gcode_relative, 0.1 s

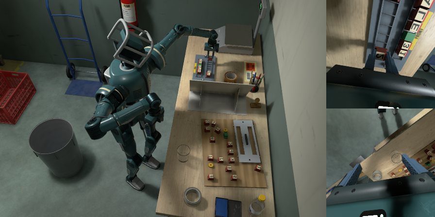R 360 -210 346, 0 0 -100, 0 100 0, 110. L 221 760 90, 0 0 -100, -92 -40 0, 25. Base. Camera 919 -926 1560, -37 53 -76, 83 55 -3

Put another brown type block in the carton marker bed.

T2 G91 G1 X0.2 Y-1.3 Z-7.0 A-0.4 B0.3 C0.0 S0.0
